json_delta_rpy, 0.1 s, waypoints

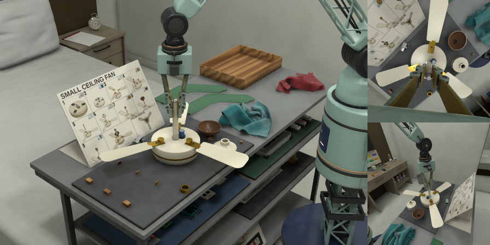R 735 156 1006, 0 0 -100, -100 -4 0, 21. Base. Camera 627 1719 1885, 4 -86 -51, -100 -5 0

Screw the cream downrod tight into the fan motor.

{"arm": {"position": {"x": 0.2, "y": 0.1, "z": 0.2}, "rotation": {"roll": -0.2, "pitch": 0.0, "yaw": -23.1}, "grip": 0.05}, "base": {"forward": 0.0, "left": -0.3, "turn_left": 0.0}}
